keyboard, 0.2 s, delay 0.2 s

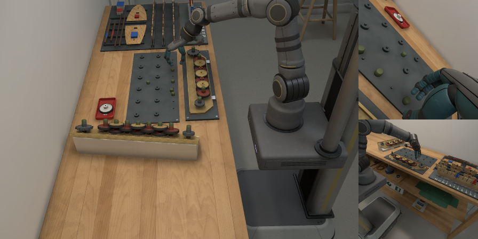R -43 806 1211, 1 100 -1, -100 1 -3, 27, tips 13 19 105, 20 58 105, 6 58 105. Base. Camera 1673, -2 68 73, 100 4 0

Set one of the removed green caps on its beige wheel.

> x9 thumb 1 6 -2 index -1 -3 -2 middle 0 -3 -1
